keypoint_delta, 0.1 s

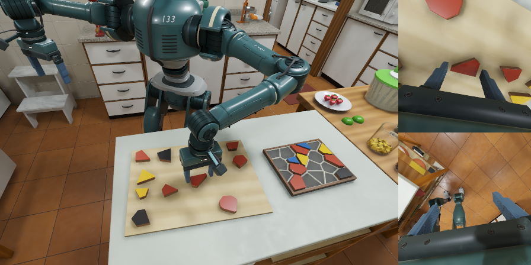R -495 360 636, 0 100 0, -93 0 37, 110. L 24 523 351, 1 100 0, -95 1 -33, 66. Base. Camera 1441, 3 69 72, 100 -5 0

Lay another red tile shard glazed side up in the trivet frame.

L501508501498499498498501498 B500500500
